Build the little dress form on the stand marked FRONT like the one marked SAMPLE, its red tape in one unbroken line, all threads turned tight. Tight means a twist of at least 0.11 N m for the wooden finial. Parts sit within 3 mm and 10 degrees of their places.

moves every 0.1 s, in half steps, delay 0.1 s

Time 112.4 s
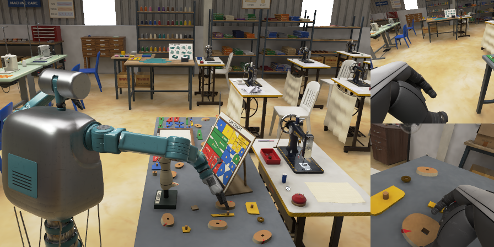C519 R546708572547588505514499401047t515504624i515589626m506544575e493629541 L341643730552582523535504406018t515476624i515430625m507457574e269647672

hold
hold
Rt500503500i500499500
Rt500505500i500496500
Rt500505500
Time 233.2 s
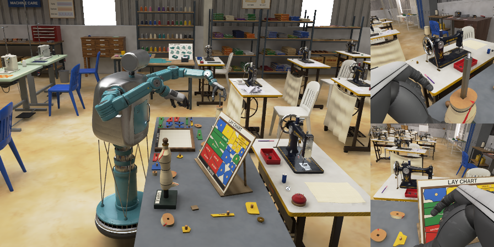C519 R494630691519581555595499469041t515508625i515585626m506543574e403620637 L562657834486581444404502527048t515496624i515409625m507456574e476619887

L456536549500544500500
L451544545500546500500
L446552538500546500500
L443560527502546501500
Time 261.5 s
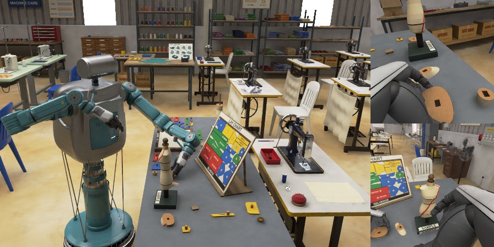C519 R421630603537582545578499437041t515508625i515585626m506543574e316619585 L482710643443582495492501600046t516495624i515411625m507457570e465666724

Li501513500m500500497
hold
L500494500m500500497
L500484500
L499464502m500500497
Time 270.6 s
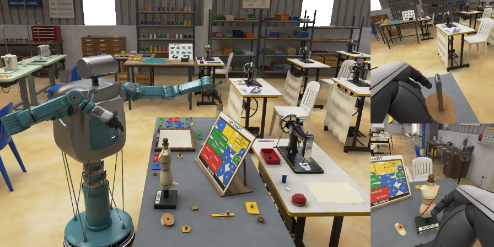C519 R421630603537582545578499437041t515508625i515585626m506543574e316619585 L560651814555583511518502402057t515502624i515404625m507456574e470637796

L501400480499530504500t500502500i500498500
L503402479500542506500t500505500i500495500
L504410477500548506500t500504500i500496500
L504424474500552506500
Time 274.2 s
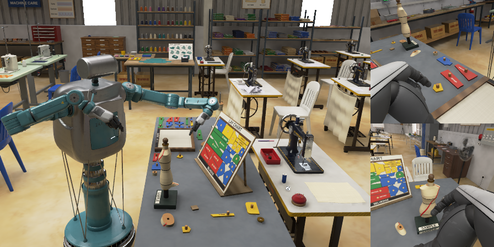C519 R421630603537582545578499437041t515508625i515585626m506543574e316619585 L510685733446584512523500597064t515507624i515399625m507456574e478646774

L459574462502524504500e493536471
L471556475500514503500
L486536488
L495518496
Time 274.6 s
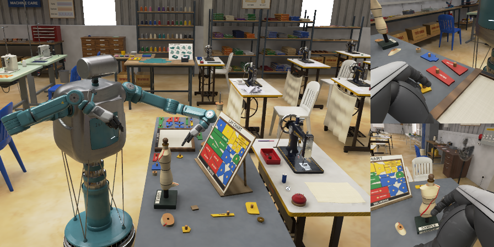C519 R421630603537582545578499437041t515508625i515585626m506543574e316619585 L502699727446582521538501593064t515507624i515399625m507456574e477653767

hold
L500500500
hold
B500501500
B503508500
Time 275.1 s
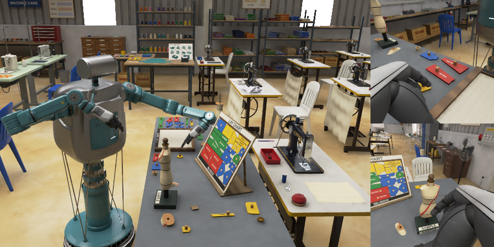C519 R421630603537581545578499437041t515508625i515585626m506543574e316619585 L502700726446582521537501593064t515507624i515399625m507456574e477654767

B509520500
B515533501
B520544501
B523551501
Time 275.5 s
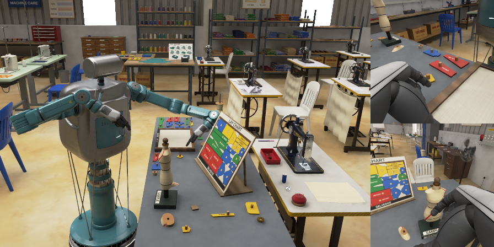C519 R431630608537581545578499438041t515508625i515585626m506543574e324619589 L512700732447582521537501593064t515507624i515399625m507456574e485654771

B524553501
B523550501
B519543500
B514533500
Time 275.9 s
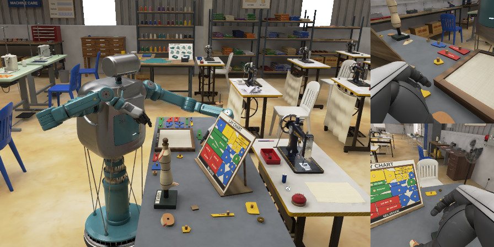C519 R453630620537582545578499438041t515508625i515585626m506543574e346619600 L534700744446582520537501593064t515507624i515399625m507456574e506654783

B509520500
hold
hold
hold
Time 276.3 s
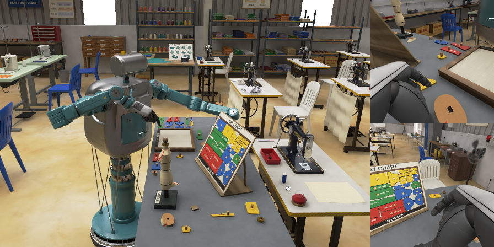C519 R461630624537582545578499438041t515508625i515585626m506543574e356619605 L541700747446582520537501593064t515507624i515399625m507456574e516654788

hold
hold
hold
hold
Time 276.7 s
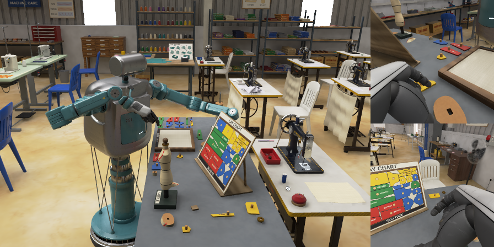C519 R460630623537582545578499438041t515508625i515585626m506543574e356619605 L541700747446582520537501593064t515507624i515399625m507456574e515654788

L492504504
L484510507
L477520509
L472526508
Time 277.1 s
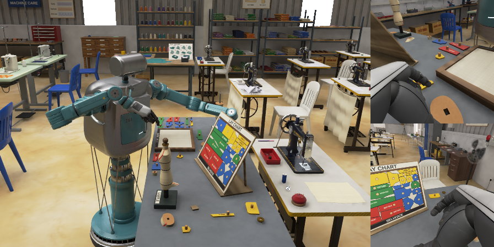C519 R460630623537582545578499438041t515508625i515585626m506543574e356619605 L538701748446582521537501593064t515507624i515399625m507456574e515655790

L479534506
L489536504
L496530502
L500522500
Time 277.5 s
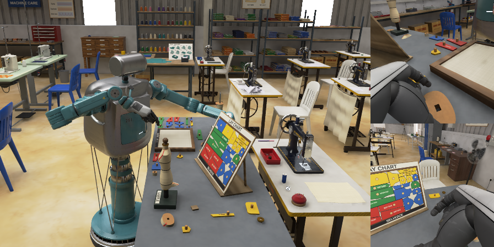C519 R460630623537581545578499438041t515508625i515585626m506543574e356619605 L535708749446582520537501593064t515507624i515399625m507456574e512658794

hold
L500504500
hold
Lt500494500i500506500
hold
Lt500495500i500505500
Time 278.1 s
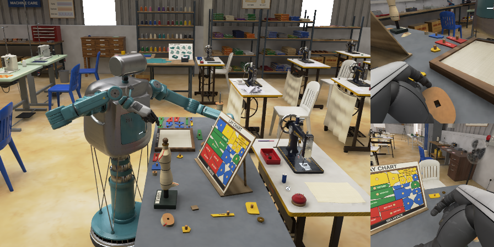C519 R460630623537582545578499438041t515508625i515585626m506543574e356619605 L535710749446582520537501593058t515503624i515403625m507456574e512659793

Lt500495500i500505500
Lt500494500i500506500
Li500505500
Lt500499500i500501500
Lt500494501i501506501
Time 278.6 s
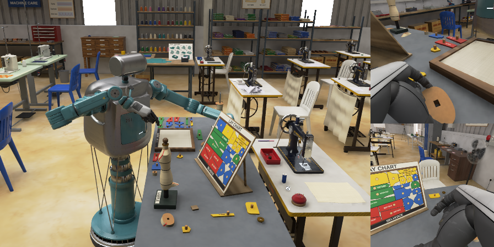C519 R460630623537582545578499438041t515508625i515585626m506543574e356619605 L535710749446582520537501593050t515498624i515409625m507456574e512659793

Lt500489501i501511501m500500497
Lt500486501i501513501
Lm500500497
Lt500487500m500500497
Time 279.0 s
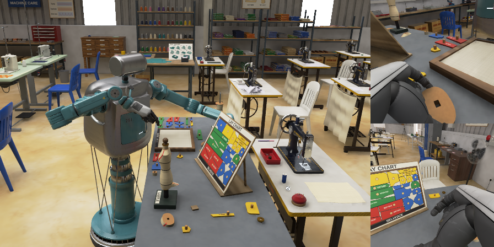C519 R460630623537582545578499438041t515508625i515585626m506543574e356619605 L535710749446582521537501593050t515498625i515410626m507456571e512659793

Lm500500497
Li500513500m500500497
hold
Lm500500497
hold
L498500499m500500497
hold
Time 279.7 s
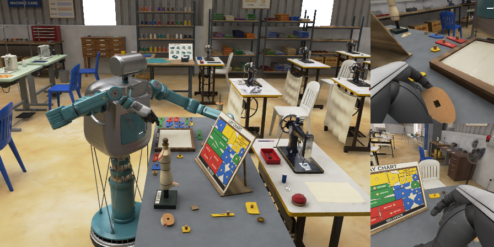C519 R460630623537582545578499438041t515508625i515585626m506543574e356619605 L535710749446582520537501593050t515498624i515410626m507456565e512659793

hold
Li501512500m500499499
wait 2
L500490500
L500476500
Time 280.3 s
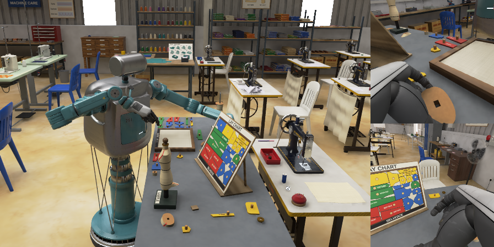C519 R460630623537582545578499438041t515508625i515585626m506543574e356619605 L535710749446582521537501593050t515498624i515410625m507455563e512659793

L500454497
L498434496
L498412496
L497398495500496500500
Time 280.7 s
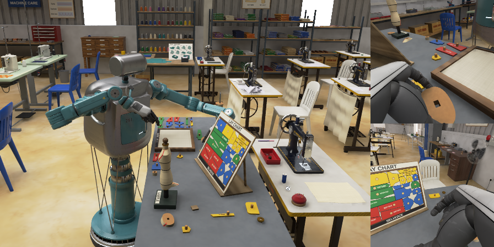C519 R460630623537581545578499438041t515508625i515585626m506543574e356619605 L534699748447582521537501593050t515498624i515410625m507455563e512656796

L498394493498484499500
L497396495500474497500e495456549
L498400496498462496500
L498404496498454496500
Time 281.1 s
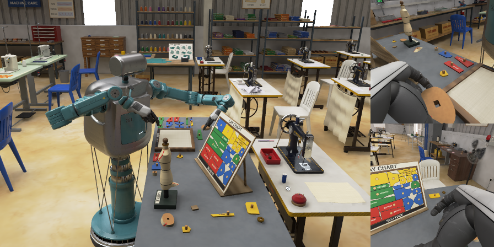C519 R460630623537581545578499438041t515508625i515585626m506543574e356619605 L534677747446583513524500597050t515498624i515410625m507455563e513648803

L498410496498450496500
L500414494500448494500
L500418494500446494500
L500422494500446494500
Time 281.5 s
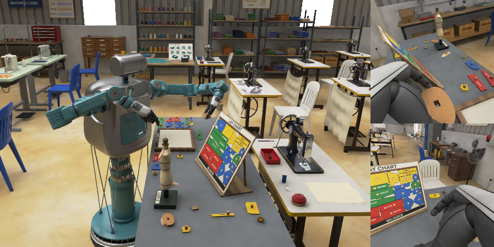C519 R460630623537581545578499438041t515508625i515585626m506543574e356619605 L534658745449586493487500599050t515498624i515410625m507455563e508637817

L500424494501446496500
L500426494500444497500
L500430494500444497500
L500432494501446498500e462444526
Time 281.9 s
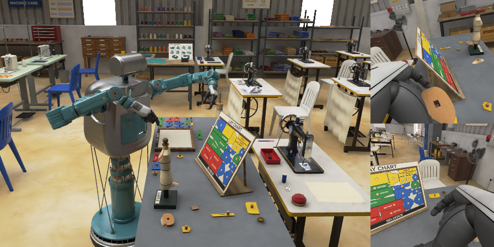C519 R460630623537581545578499438041t515508625i515585626m506543574e356619605 L534642743459588475449501586050t515498624i515410625m507455563e499621828

L501432493501448498500e474464515
L502434491501448498500e481464507
L502434491501448498500e485460503
L502436491500448500500t502487500e481444497
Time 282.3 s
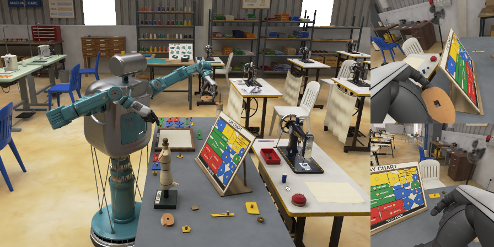C519 R460630623537582545578499438041t515508625i515585626m506543574e356619605 L535628741472589463421501561050t515498624i515410625m507455563e493611832

L502434491500448500500e471420494
L502432491500446500500
L502430488500446500500
L503430487497446500500
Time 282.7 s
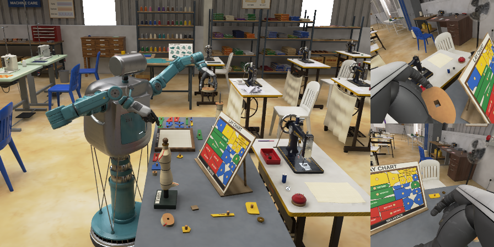C519 R460630623537582545578499438041t515508625i515585626m506543574e356619605 L536613739489589456403501526050t516498624i515410625m507455563e487595831

L506428484497446500500
L507426485497446500500e458408438
L507422482498446499500e475426434
L508420481498446499500e491442430
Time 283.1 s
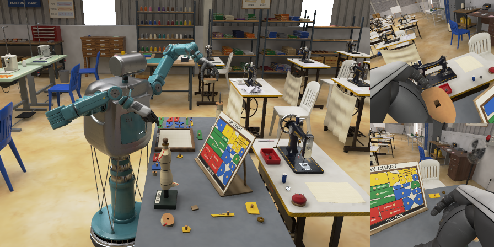C519 R460630623537582545578499438041t515508625i515585626m506543574e356619605 L537598736507588454401501487050t516498624i515410625m507455563e477573820

L512416479497448500500t499487500e504452424
L515414476496452499500e515460421
L518414476497460497500e522470419
L519418474500466497500e535482419
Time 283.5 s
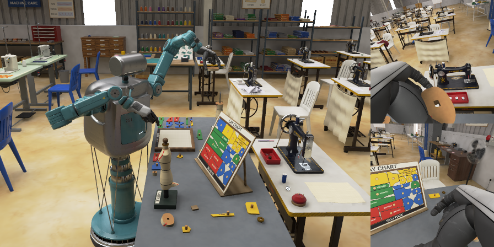C519 R460630623537582545578499438041t515508625i515585626m506543574e356619605 L541580731524587458412500452050t515498624i515410625m507455563e477562805

L519430477498478499500e547498430
L518446481498488499500e552510445
L515464489500494500500e542514463
L511478493e529510475
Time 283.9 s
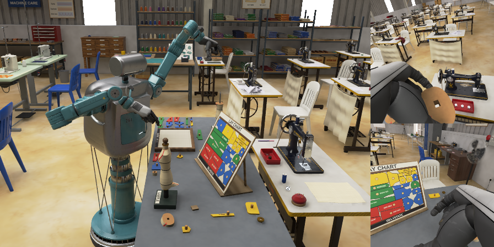C519 R460630623537582545578499438041t515508625i515585626m506543574e356619605 L545566726530587461420500439050t515498624i515410625m507455563e485561790

Le513506490
hold
hold
hold
B500496500
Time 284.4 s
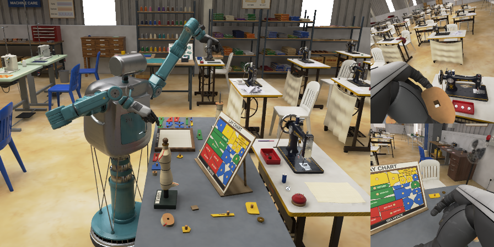C519 R460630623537582545578499438041t515508625i515585626m506543574e356619605 L546564726530587461421501439050t515498624i515410625m507455563e489562787

B502485500
B504471500
B505458500
B506448500
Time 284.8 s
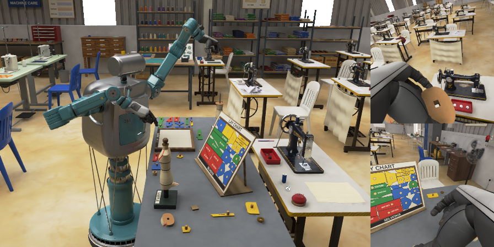C519 R457630619537582544578499438041t515508625i515585626m506543574e352619600 L543564722530587461421500439050t515498624i515410625m507455563e486562781

B507443500
B508444500
B507449500
L503500503t501487501 B506458500
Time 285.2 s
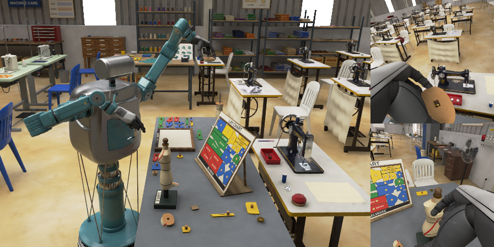C519 R444630597537581545578499438041t515508625i515585626m506543574e340619579 L530564700530587461421501439050t515498624i515410625m507455563e473562761

B504471500
B502487500
hold
hold
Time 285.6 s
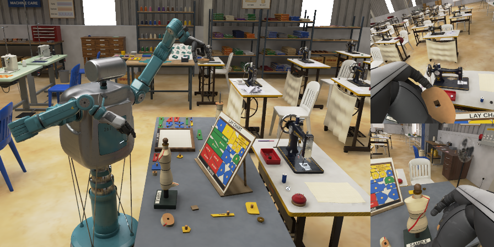C519 R437630585537581545578499438041t515508625i515585626m506543574e333619567 L523564687530587462421501439050t516498625i515410625m507455563e466562749

hold
hold
hold
hold
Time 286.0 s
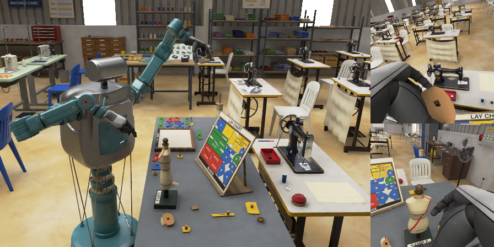C519 R438630586537581545578499438041t515508625i515585626m506543574e333619568 L523564689530587461421501439050t516498625i515410625m507455563e467562750

L508504506
L515510513
L530518526
L545526543500498500500
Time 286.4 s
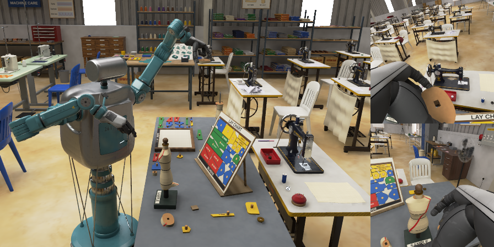C519 R437630586537581545578499438041t515508625i515585626m506543574e333619568 L525565690530587462421501439050t516498625i515410625m507455563e467563750

L554536559500496500500
L558542570500494500500
L555546578498492499500
L551546582498490499500
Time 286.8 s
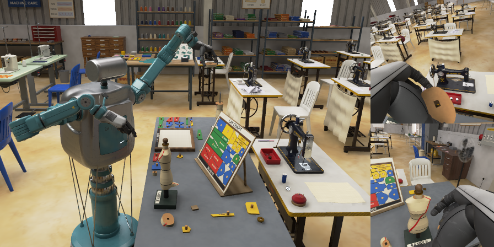C519 R438630586537581545578499438041t515508625i515585626m506543574e333619568 L536572701531587462422501437050t516498625i515410625m507455563e471569759

L545546586498486499500
L540546586500486500500
L534546589500484500500
L529546593500482500500
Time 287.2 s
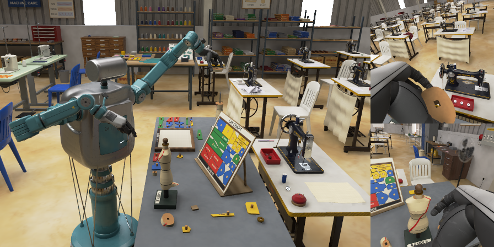C519 R438630586537581545578499438041t515508625i515585626m506543574e333619568 L546582719535587464428500431050t516498625i515410625m507455563e474578771

L523546593498482499500e507556548
L520544593500482497500e505562546
L519544595500480497500
L515544594500478500500
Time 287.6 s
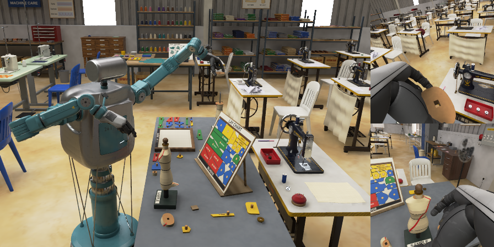C519 R438630586537581545578499438041t515508625i515585626m506543574e333619568 L552592739540586468437500422050t516498625i515410625m507455563e475590781

L511544596500478500500
L508542596500478497500
L505542596500478497500
L504542598501476498500
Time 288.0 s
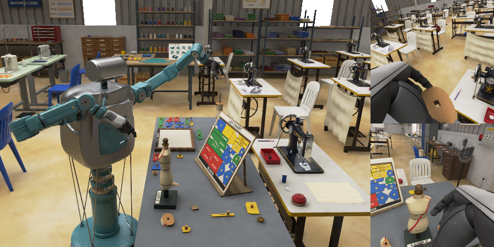C519 R438630586537581545578499438041t515508625i515585626m506543574e333619568 L554601760546585474450500413050t516498625i515410625m507455563e475604789

L501542598501476498500
L498542598500476497500
L495542598500474497500
L494540600500474497500
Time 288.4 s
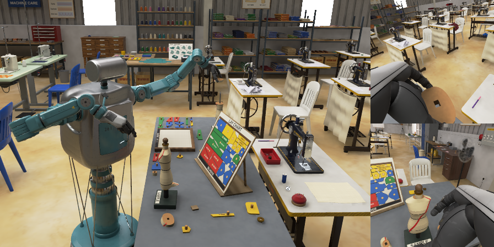C519 R438630586537581545578499438041t515508625i515585626m506543574e333619568 L555610781551584481465500406050t516498625i515410625m507455563e476621791

L492540599500474497500e498560496
L491540600501474498500
L488540600501474498500
L487538596501474496500
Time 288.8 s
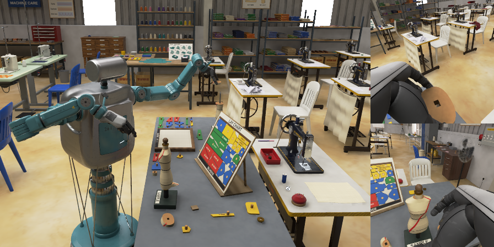C519 R438630586537581545578499438041t515508625i515585626m506543574e333619568 L554617799555583489480500402050t516498625i515410625m507455563e477635790

L487536586501478496500
L487530571501482498500
L490520549503488500500
L493512530
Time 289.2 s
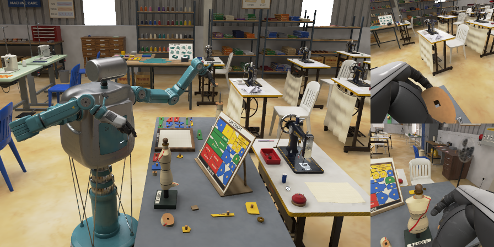C519 R438630586537581545578499438041t515508625i515585626m506543574e333619568 L551626820557582499498500400050t516498625i515410625m507455563e475642789

L498506514501498498500
hold
L500500500
hold
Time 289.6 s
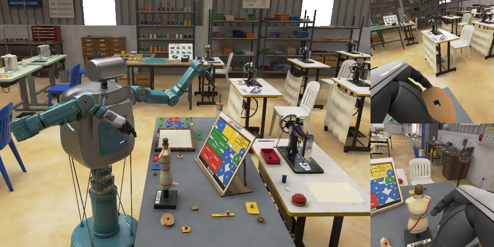C519 R438630586537582545578499438041t515508625i515585626m506543574e333619568 L551628824558582501501501400050t516498625i515410625m507455563e475644789

hold
L505500497
L511502491499500502500
L519506484
L525512479
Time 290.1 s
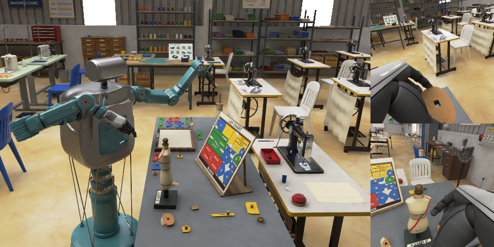C519 R438630586537582545578499438041t515508625i515585626m506543574e333619568 L552628823557582501501500400050t516498625i515410625m507455563e475643789

L530516473
L532516472499500502500
L529516475
L525516479e503486503
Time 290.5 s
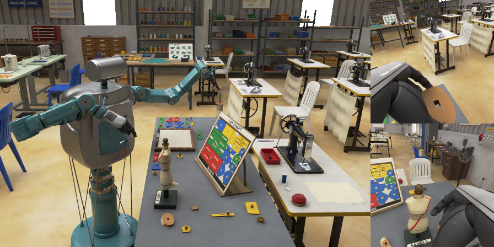C519 R438630586537582545578499438041t515508625i515585626m506543574e333619568 L558632818556583500501500400050t516498625i515410625m507455563e476641789

L519514484
L511510491502502501500
L504508495
L501508498500500500500
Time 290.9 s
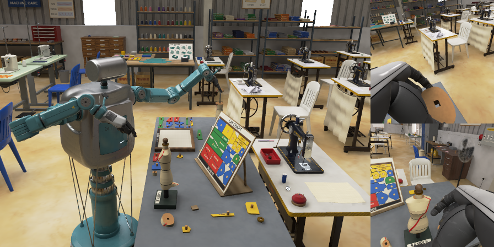C519 R438630586537582545578499438041t515508625i515585626m506543574e333619568 L562634815556583500500500400050t516498625i515410625m507455563e477640789

L500512500
L500514500
L500514500
L500518500
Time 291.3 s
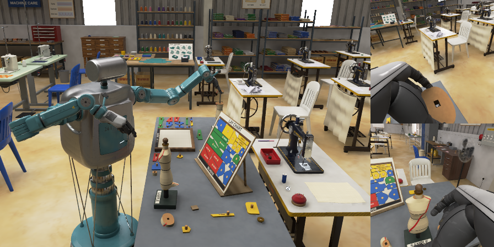C519 R438630586537582545578499438041t515508625i515585626m506543574e333619568 L562637815556583500500500400050t516498625i515410625m507455563e476642789

L499524502
L500532500
L500546500
L500558500
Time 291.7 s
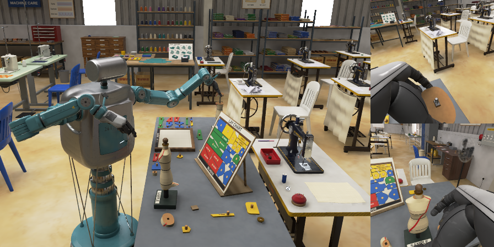C519 R438630586537582545578499438041t515508625i515585626m506543574e333619568 L562643815556583500500500400050t516498625i515410625m507455563e476646788

L500558500
L500550500
L500536500
L500524500t500490500i500509500e493510502
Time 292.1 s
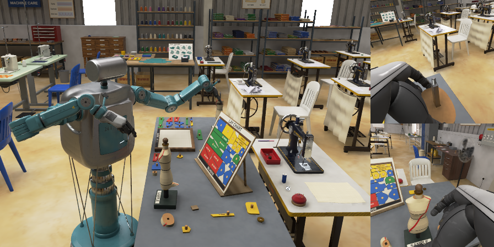C519 R438630586537582545578499438041t515508625i515585626m506543574e333619568 L562654815556583500500500400050t516498625i515410625m507455563e473654786

L500510500t500497500i500503500
Lt500501500i500499500
Lt500501500i500499500
Lt500502500i500498500
Lt500502500i500498500
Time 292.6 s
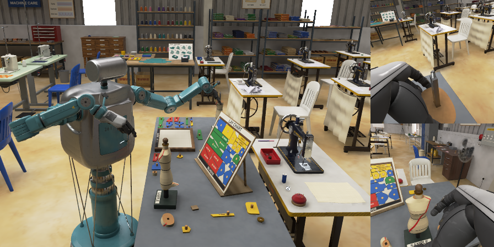C519 R438630586537582545578499438041t515508625i515585626m506543574e333619568 L562656815556583500500500400053t516500624i515408625m507455563e472655786

Lt500504500i500494500m500500502
Lm500501506
Li500497500
Lm500500506
Lm500500506
